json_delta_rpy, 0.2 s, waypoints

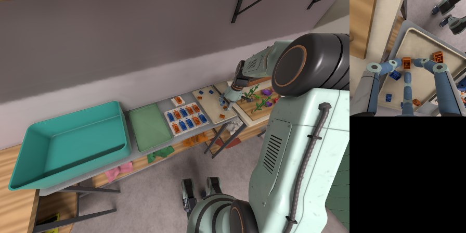R 492 -140 28, -1 0 -100, -28 96 0, 32, tips 0 -24 147, 20 12 146, -21 12 147. Camera 50 206 592, 56 -3 -83, -6 -100 0

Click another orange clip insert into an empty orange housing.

{"arm": {"position": {"x": -1.9, "y": 2.1, "z": -4.0}, "grip": 0.17, "thumb": {"thumb_x": 0.0, "thumb_y": 5.0, "thumb_z": -2.0}, "index": {"index_x": -4.0, "index_y": -3.0, "index_z": -2.0}, "middle": {"middle_x": 6.0, "middle_y": -3.0, "middle_z": -3.0}}}
